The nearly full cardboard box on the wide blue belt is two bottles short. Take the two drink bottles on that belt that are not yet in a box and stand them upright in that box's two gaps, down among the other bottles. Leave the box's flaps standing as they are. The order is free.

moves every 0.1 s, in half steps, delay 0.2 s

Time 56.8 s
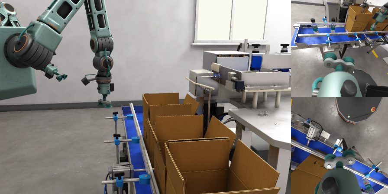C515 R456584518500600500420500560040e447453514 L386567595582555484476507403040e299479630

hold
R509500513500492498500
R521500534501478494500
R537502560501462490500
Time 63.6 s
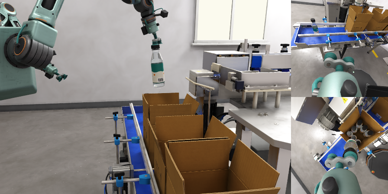C515 R514518546535593513465526410000e426443513 L386567595582555484476507403040e299479630

hold
R498498478506512497500
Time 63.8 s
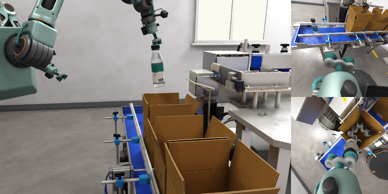C515 R514519546535592514465527410000e426443513 L386567595582556484476507403040e299479630

R498498456506526499500
R499498444506534499500
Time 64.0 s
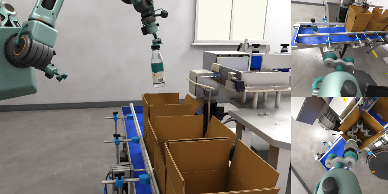C515 R514519543536592512459527413000e425443513 L386567595582555484476507403040e299479630

R499500440506538499500
R499502440506538499500
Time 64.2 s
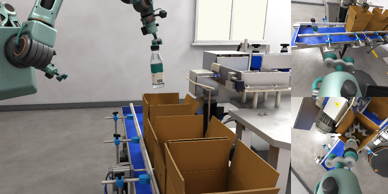C515 R514519538536593509450527418000e424442511 L386567595582555484476507403040e299479630

R501508442506536499500
R503532450506530501500
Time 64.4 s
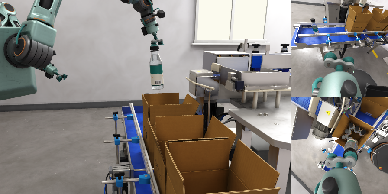C515 R514520530536593504436527428000e424441510 L386567595582555484476507403040e299479630

R504560460506524503500
R506582476504514502500
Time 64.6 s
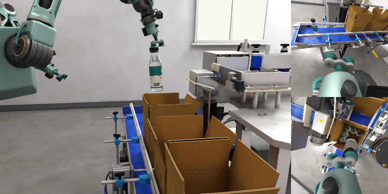C515 R514522526534594501430527434000e425441509 L386567595582555484476507403040e299479630

R507592491502504502500
R504588498502500502500
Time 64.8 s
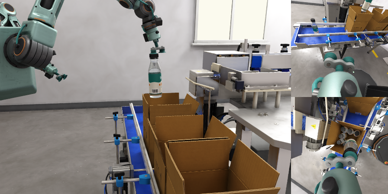C515 R515531523531595500425525439000e430443510 L386567595582555484476508403040e299479630

R502580498504500500500
R500566498
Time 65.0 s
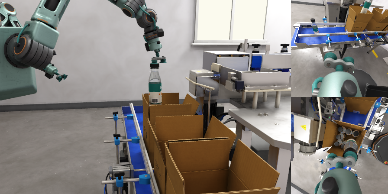C515 R516542523528596499424522438000e436447512 L386567595582556484476507403040e299479630

R498558498
R498552500
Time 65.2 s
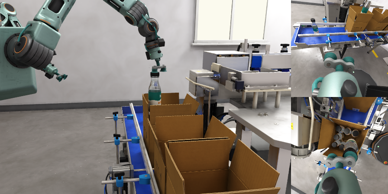C515 R516550523527596500424521439000e440450514 L386567595582556484476507403040e299479630

R498550500502500496500
R498546500
